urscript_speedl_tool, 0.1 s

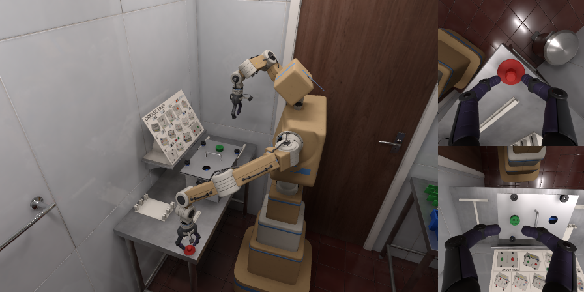R 103 742 1435, 0 100 0, -39 0 -92, 33, tips 0 -25 130, 0 24 130. L -140 1128 849, 1 100 0, -92 1 -38, 36, tips 0 27 146, 0 -26 147. Base. Camera 1173, 0 55 84, 100 0 0

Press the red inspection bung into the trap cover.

speedl(in_tool([0.000, 0.000, 0.000, 0.00, 0.00, 0.00]), a=5) # right
rq_move(189) # right
set_thumb([0.000, 0.000, 0.000]) # right
set_index([0.000, 0.000, 0.000]) # right
speedl(in_tool([0.006, 0.000, 0.043, 0.00, 0.00, 0.00]), a=5) # left
rq_move(181) # left
set_thumb([0.000, 0.000, 0.000]) # left
set_index([0.000, 0.000, 0.000]) # left
set_base([0.000, 0.000, 0.00])
